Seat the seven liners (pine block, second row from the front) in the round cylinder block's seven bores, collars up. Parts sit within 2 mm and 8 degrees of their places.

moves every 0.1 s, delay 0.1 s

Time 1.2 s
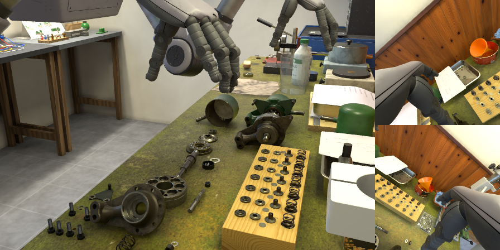C520 R503527379500600500593500463096t515488623i526605624m505606625r484606622l460602603e417521360 L564527457500600500407500537096t515512623i526395624m505394625r484394622l460398603e500542495

hold
Rm500498500
Rm500481499r501490501l500498501
Rm500456485r504458494l505476507
Rm500444462r505437467l511447495
Ri500499500m500458456r504448447l512439467
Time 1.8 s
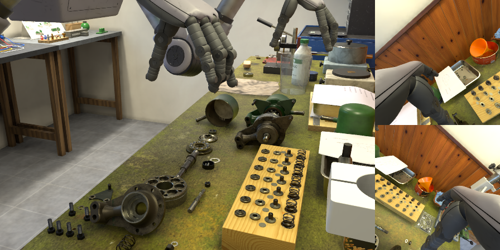C520 R503527379500600500593500463086t515488623i526605624m505573618r486578621l463588609e417521360 L564527457500600500407500537096t515512623i526395624m505394625r484394622l460398603e500542495

Rm500481468r501476456l507460453
Rr500495478l502489465
Ri500501500m500499493r500499493l499502484
Ri500499501m500500495r500500495l500501494
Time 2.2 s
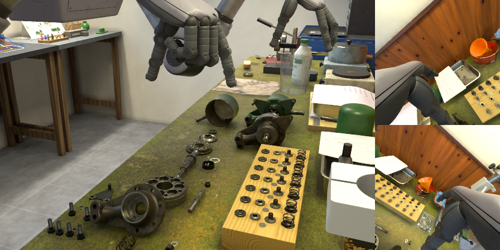C520 R503527379500600500593500463071t515488623i526604625m505543579r489539571l473537564e417521360 L564527457500600500407500537096t515512623i526395624m505394625r484394622l460398603e500542495

Rt500503501i499492501r500501496
R501501500t500507501i499488501
R501502500t500510501i499488500l500500499
Rt500511501i499489496
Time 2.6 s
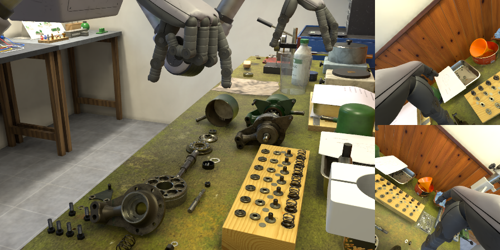C520 R503527379500600500593500463059t515495624i525593626m505544574r489540566l473537560e417521360 L564527457500600500407500537096t515512623i526395624m505394625r484394622l460398603e500542495

Rt500510498i499490491
Rt500511493i499490487
Rt500511489i499491488
R500498500t500510486i499490493 L500498500
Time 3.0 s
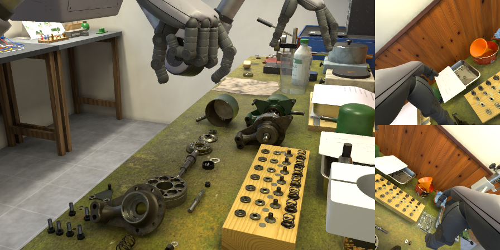C520 R503527379500600500593500463040t515507621i524580615m505544574r489540566l473538560e417521360 L564527457500600500407500537096t515512623i526395624m505394625r484394622l460398603e500542495

R500492500t500510490i500496497e500492500 L500493500e500493500
R500485500i500497499e499484500 L500485500e499485500
R500480500i500498499e499479500 L500480500e499480500
R500481500t500503500i500498500e499480500 L500481500e499480500
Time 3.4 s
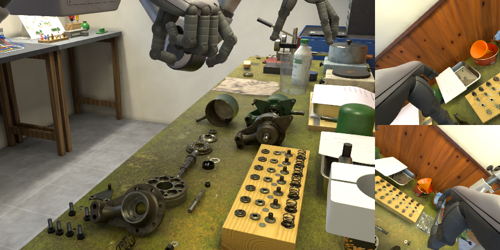C520 R503523379500600500593500463025t515518609i523574610m505544574r489540566l473538560e417518360 L564522457500600500407500537096t515512623i526395624m505394625r484394622l460398603e500538495

R500486500t500503499i500498499e499485500 L500486500e499485500
R500494500t500502500i500499500 L500494500
hold
Ri500501500
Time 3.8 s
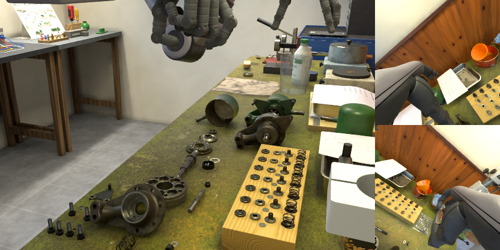C520 R503518379500600500593500463021t515521608i523571609m505544574r489540566l473538560e417511360 L564518457500600500407500537096t515512623i526395624m505394625r484394622l460398603e500532495

Ri500501500
hold
B500502500
B500511500
B500526500
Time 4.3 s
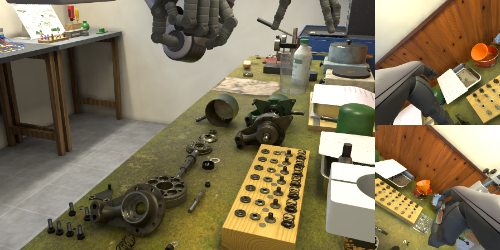C520 R503518380500600500593500463022t515521609i523572609m505544574r489540566l473538560e417512361 L564517458500600500407500537096t515512623i526395624m505394625r484394622l460398603e501532497

B500540500
B500548500
B500545500
B500535500
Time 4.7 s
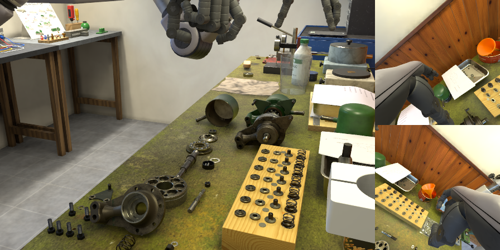C520 R508518393500600500593500463022t515521609i523572609m505544574r489540566l473538560e422512374 L570517472500600500407500537096t515512623i526395624m505394625r484394622l460398603e506532509

B500519500
hold
hold
hold
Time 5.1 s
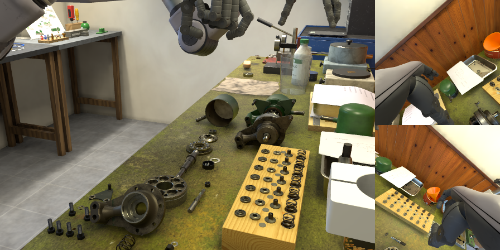C520 R512518403500600500593500463022t515521609i523572609m505544574r489540566l473538560e426512384 L574517481500600500407500537096t515512623i526395624m505394625r484394622l460398603e510532519

hold
hold
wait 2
R501500500501501500500
R501501501503503499500
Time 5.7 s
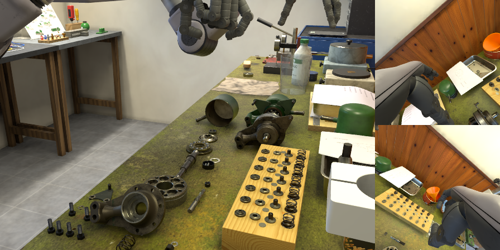C520 R512518402500600500593500463022t515521609i523572609m505544574r489540566l473538560e426512383 L573517481500600500407500537096t515512623i526395624m505394625r484394622l460398603e509532518

R502502501505506498500
R503502501508508498500
R505502502510510498500
R505502502511512497500
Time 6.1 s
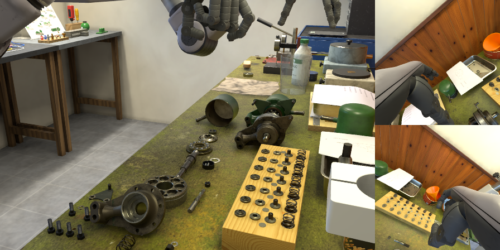C520 R513519403502600508590501456022t515521609i523572609m505544574r489540566l473538560e426512383 L573517481500600500407500537096t515512623i526395624m505394625r484394622l460398603e509532519

R506503502513514497500
R507503501515516497500
R509504501518518496500
R508504500519520496500
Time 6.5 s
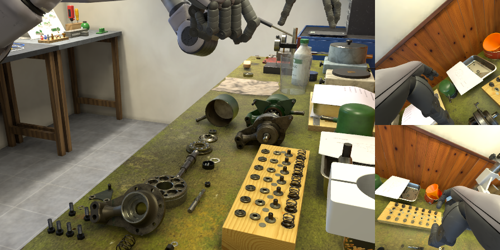C520 R516520405510596526579508439022t515521609i523572609m505544574r489540566l473538560e426513384 L573517481500600500407500537096t515512623i526395624m505394625r484394622l460398603e509532519

R509504499521523496500
R510504499522524497500
R511505497524526497500
R511505496524527497500
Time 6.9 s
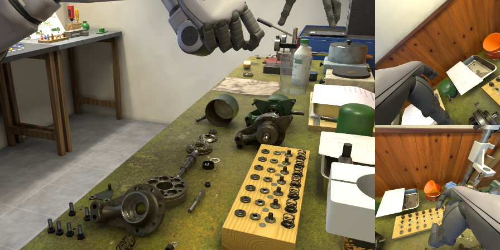C520 R521521405528583548556527421022t515521609i523572609m505544574r489540566l473538560e424514385 L573517481500600500407500537096t515512623i526395624m505394625r484394622l460398603e509532519

R510505494526529498500
R510506492527530499500
R509507490528531499500
R509508488529533500500
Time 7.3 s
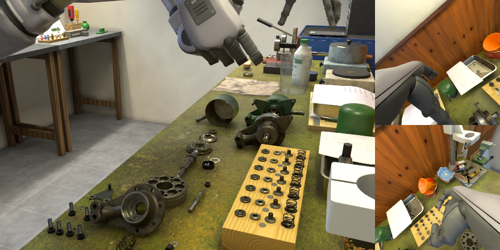C520 R526522403554560559522557421022t515521609i523572609m505544574r489540566l473538560e423516386 L573517481500600500407500537096t515512623i526395624m505394625r484394622l460398603e509532519

R508509486530534501500
R506511486530534501500
R504513484530536502500
R503515483530535503500
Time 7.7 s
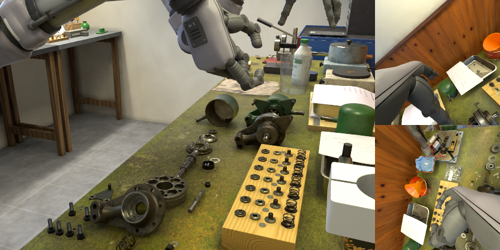C520 R531526397581536546488587452022t515521609i523572609m505544574r489540566l473538560e421518387 L573517481500600500407500537096t515512623i526395624m505394625r484394622l460398603e509532519

R502516483530535503500
R499517483531536504500
R497518484530535504500
R496520485530534504500
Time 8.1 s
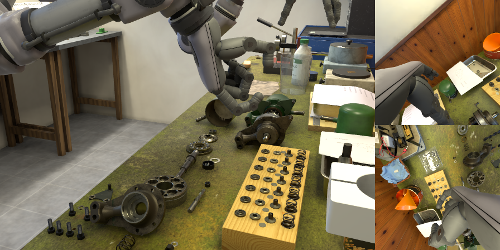C520 R532532388595527512472596506022t515521609i523572609m505544574r489540566l473538560e420520388 L573517481500600500407500537096t515512623i526395624m505394625r484394622l460398603e509532519

R495520487529533505500
R494520488529532505500
R493519489527531505500
R492519491526530506500
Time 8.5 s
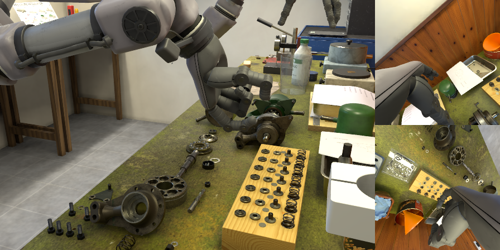C520 R530541381591536478483579559022t515521609i523572609m505544574r489540566l473538560e418521390 L573517481500600500407500537096t515512623i526395624m505394625r484394622l460398603e509532519

R493518493524528505500
R493518494523526505500
R493517495522525505500
R493515496521523504500
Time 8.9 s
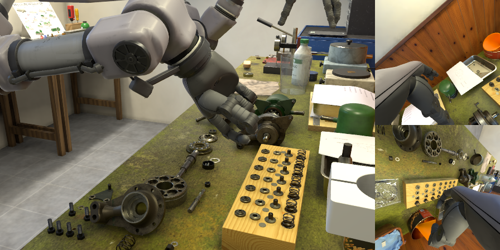C520 R526550377573555459509551586022t515521609i523572609m505544574r489540566l473538560e416522391 L573517481500600500407500537096t515512623i526395624m505394625r484394622l460398603e509532519

R494513497519521504500
R494511497517519504500
R495510498515517503500
R495509499512514503500
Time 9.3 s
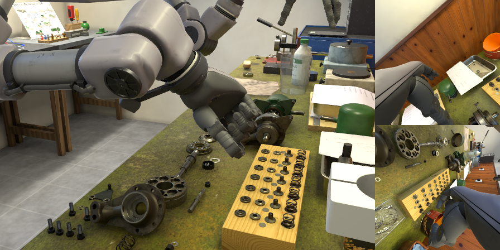C520 R522557375553573457539524589022t515521609i523572609m505544574r489540566l473538560e415523392 L573517481500600500407500537096t515512623i526395624m505394625r484394622l460398603e509532519

R497507499510511502500
R498505499508509501500
R498504500506507501500
R498503500504505501500
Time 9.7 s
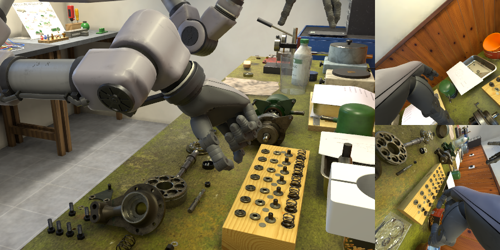C520 R521560375545580460551513585022t515521609i523572609m505544574r489540566l473538560e414524392 L573517481500600500407500537096t515512623i526395624m505394625r484394622l460398603e509532519

hold
hold
hold
R499505499502500503500
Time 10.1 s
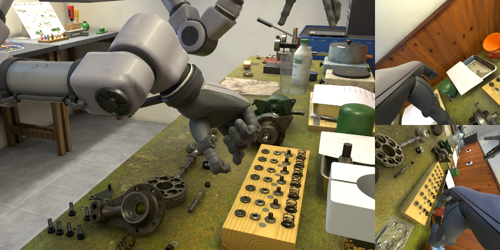C520 R520561375543582461555511583022t515521609i523572609m505544574r489540566l473538560e414524393 L573517481500600500407500537096t515512623i526395624m505394625r484394622l460398603e509532519

R498511499505500506500
R500516499508500509500
R501518499511500512500
R504518500513500513500
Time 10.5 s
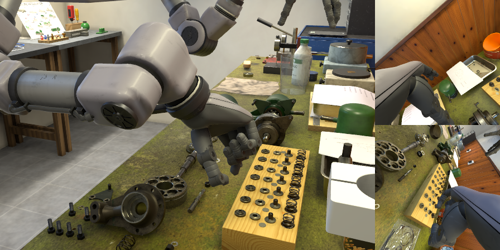C520 R519567375534589469554509584022t515521609i523572609m505544574r489540566l473538560e418526394 L573517481500600500407500537096t515512623i526395624m505394625r484394622l460398603e509532518

R506519500513500514500
R508519501512500514500
R510518502512500514500
R511518503511500513500
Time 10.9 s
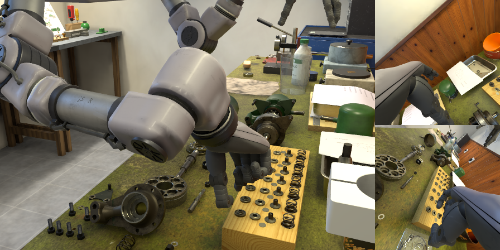C520 R521575376514598488552503585022t515521609i523572609m505544574r489540566l473538560e435530397 L573517481500600500407500537096t515512623i526395624m505394625r484394622l460398603e509532518

R512517504508500510500
R509513504505500507500
R506508502503500504500
R503504501501500502500
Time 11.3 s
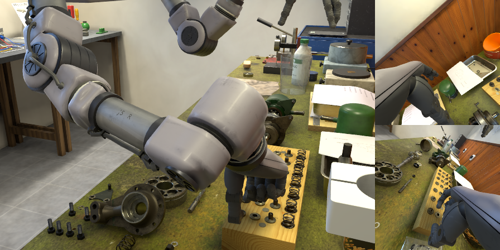C520 R525582378501600499552500585022t515521609i523572609m505544574r489540566l473538560e451529399 L573517481500600500407500537096t515512623i526395624m505394625r484394622l460398603e509532518

hold
hold
hold
hold
R504505501
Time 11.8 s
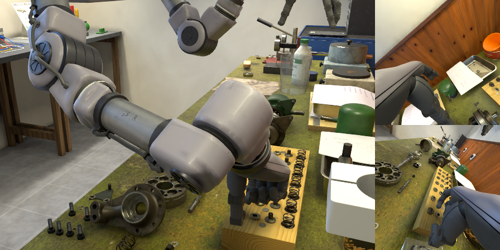C520 R526582378500600500552500585022t515521609i523572609m505544574r489540566l473538560e453528400 L573517481500600500407500537096t515512623i526395624m505394625r484394622l460398603e509532519

R508509502
R509510503
R507509503500500500500
R505507503
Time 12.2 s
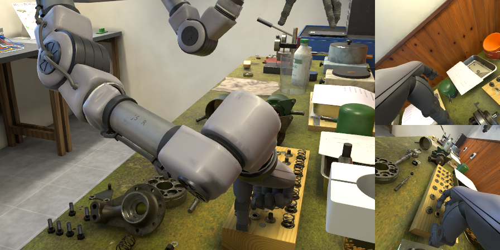C520 R529586379500600500552500585022t515521609i523572609m505544574r489540566l473538560e456528401 L573517481500600500407500537096t515512623i526395624m505394625r484394622l460398603e509532519

R504506502
R502504501
Ri500500501
hold
hold
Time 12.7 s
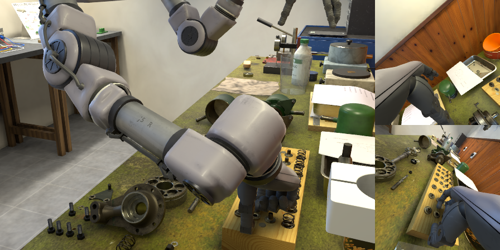C520 R530587379500600500552500585022t516521608i523571609m505544574r489540566l473538560e458527402 L573517481500600500407500537096t515512623i526395624m505394625r484394622l460398603e509532519

R499502500t499500501i500501502
R498502500
R498502500
R498502500
Ri500502501
Rt499500500
Rt500502500i500499501
Rt500505500i500495500
hold
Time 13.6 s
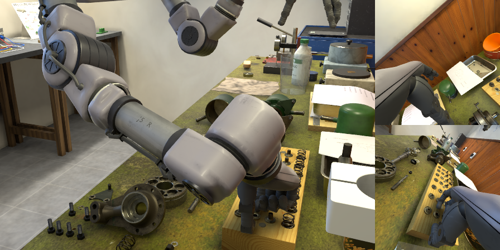C520 R530587379500600500552500585020t515522608i523571610m505544574r489540566l473538560e458527401 L573517481500600500407500537096t515512623i526395624m505394625r484394622l460398603e509532519

Ri499495500
Ri499495500
hold
Rt500502500i500495500
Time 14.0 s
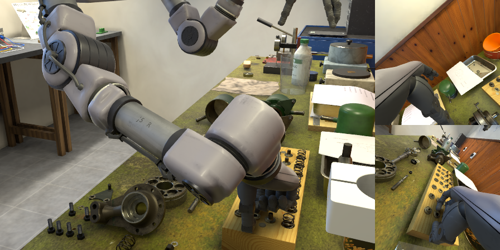C520 R530587379500600500552500585014t515526608i523566609m505544574r489540566l473538560e458527401 L573517481500600500407500537096t515512623i526395624m505394625r484394622l460398603e509532519

Rt500503500i500500501
Rt500503500i500501500
Rt500503500
Rt500503500
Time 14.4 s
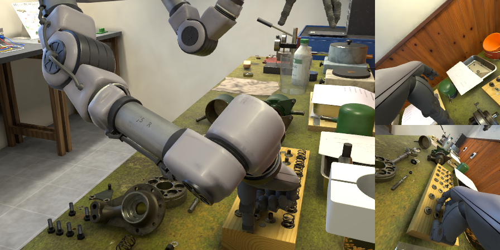C520 R530587379500600500552500585010t515529608i522564609m505544574r489540566l473538560e458527401 L573517481500600500407500537096t515512623i526395624m505394625r484394622l460398603e509532519

Rt500503500
Rt500503501
Rt500503501
hold
Rt500502500
Rt500502500
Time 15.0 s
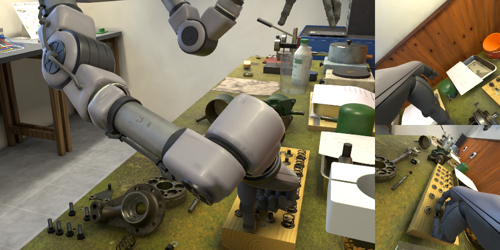C520 R530587379500600500552500585005t516534608i522564609m505544574r489540566l473538560e458527401 L573517481500600500407500537096t515512623i526395624m505394625r484394622l460398603e509532519

hold
Rt500502500
hold
Rt500502500
Rt500499500i500499500
Rt500501499i499496499m500500498r500500498l500500499
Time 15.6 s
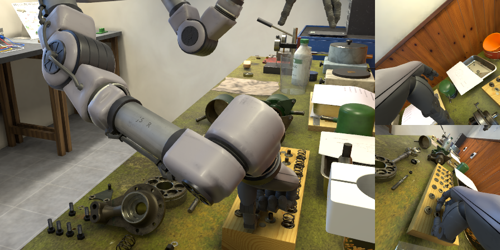C520 R530587379500600500552500585004t516535608i522564609m505544574r489540566l473538559e458527401 L573517481500600500407500537096t515512623i526395624m505394625r484394622l460398603e509532519

Rm500500497l500500498
Rm500500497r500500497
Rt501502499m500500498r500501498l500500498
Rr500501498
Rm500500499
R499498500l500501499
R500495501
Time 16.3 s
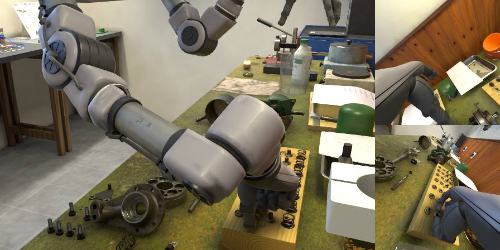C520 R530587380500600500552500585003t516535607i522563609m505544570r489541562l473538557e458527401 L573517481500600500407500537096t515512623i526395624m505394625r484394622l460398603e509532519

R500490501t500503499i500497499m500500499
R499486501500501500500t500504499i500496499r500500499l500500499
R492485506499506502500i500496498m500500498
R484486514498511505500t501505498i500495497r500500498l500500499
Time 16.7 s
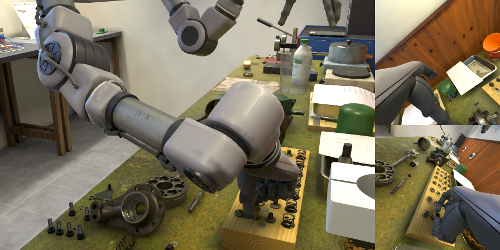C520 R529582380500600499554501584003t515535608i522562609m505544569r489541562l473538556e456528401 L573517481500600500407500537096t515512623i526395624m505394625r484394622l460398603e509532519

R477489521497514506500t501506497i499494497m500500498l500500499
R474493523497514505500t501507497
R473496524497514505500t502508497i500493497r500501499l500501499
R472498525497515506500i499492496m500500499r500501499l500501499
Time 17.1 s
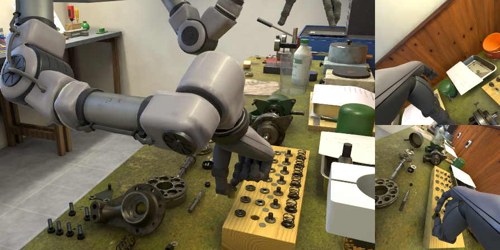C520 R519578389491599495569510572002t515536608i522562609m505544567r488541560l473538555e440534402 L573517481500600500407500537096t515512623i526395624m505394625r484394622l460398603e510532519

R472500525497515506500t502509496i499491496m500501498r500501498l500501499
R473502525497515505500
R473504525497515505500t502511495i499490495l500500499
R475508523497514506500
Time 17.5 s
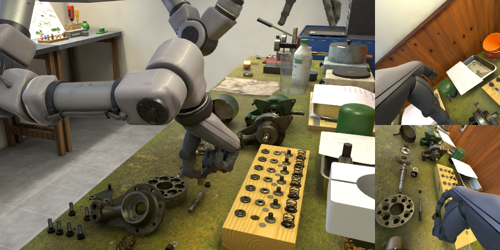C520 R506578400482598493582520553002t514536608i522562609m505545565r488542558l472540553e422536403 L573517481500600500407500537096t515512623i526395624m505394625r484394622l460398603e510532519

R481513518498513506500t504512494i499488494m500500499r500500499l500500498
R488516512498512505500
R496514506498508503500t504513493i499487493m500500498r500501498l500501499
R501509501499504502500
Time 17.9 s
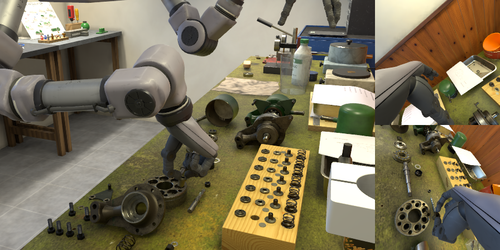C520 R499584407473596493589528536002t514536608i522562610m505545565r488542557l472540552e413537406 L573517481500600500407500537096t515512623i526395624m505394625r484394622l460398603e510532519

R502504499500502501500
R502502499
hold
hold
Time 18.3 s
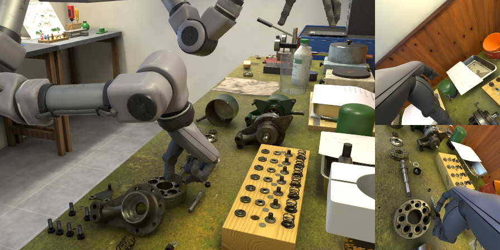C520 R499586407471596494589529534002t514536608i522562610m505545563r488543556l472540552e414539408 L573517481500600500407500537096t515512623i526395624m505394625r484394622l460398603e509532519

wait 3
R490503503500500498500
R481507507499500497500
R485509505
R496509502
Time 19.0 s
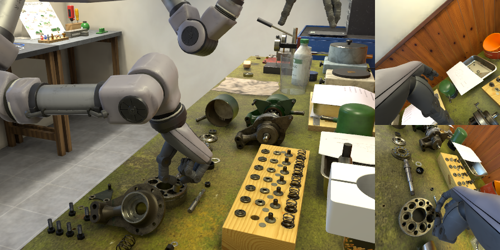C520 R495587408473596493590527534002t514536608i522562610m505545563r488543556l472540552e409537407 L573517481500600500407500537096t515512623i526395624m505394625r484394622l460398603e510532519

R501507500
R501504501501500500500
R502502501501500499500
R501502501501500498500
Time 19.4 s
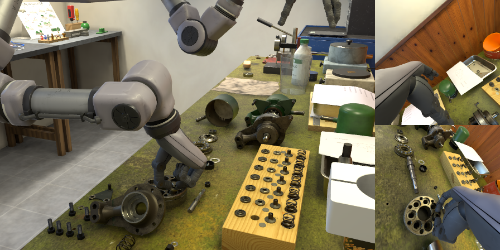C520 R495590409474596493590527534002t514536608i522562610m505545563r488543556l472540552e408537408 L573517481500600500407500537096t515512623i526395624m505394625r484394622l460398603e509532519

R499502500502500494500
R498502499503500491500t505513494l500500499
R497501498504500489500
R496501498505500488500
